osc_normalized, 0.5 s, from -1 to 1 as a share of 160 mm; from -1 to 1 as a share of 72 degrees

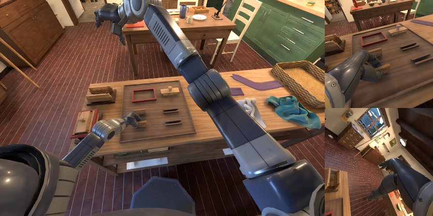R 633 281 453, 40 38 -84, 23 84 49, 96, tips 15 -12 123, 21 106 124, 4 106 125, -13 107 122, -28 104 102. L 435 176 60, 12 -48 -87, -97 -24 0, 5, tips 17 -41 123, 22 -60 124, 4 -60 123, -10 -40 66, -21 -39 60. Base. Camera 107 10 672, 59 6 -80, 11 -99 0

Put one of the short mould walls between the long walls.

[0.000, 0.000, 0.000, 0.000, 0.000, 0.000, -1.00, 0.000, 0.000, 0.000, 0.000, 0.000, 0.000, 0.000, 0.000, 0.000, 0.000, 0.000, 0.000, 0.000, 0.000, 0.000, 0.001, 0.007, 0.062, 0.000, 0.000, 0.000, 1.00, 0.000, 0.000, 0.000, 0.000, 0.000, 0.000, 0.000, 0.000, 0.000, 0.000, 0.000, 0.000, 0.000, 0.000, 0.000, 0.000, 0.000, 0.000]
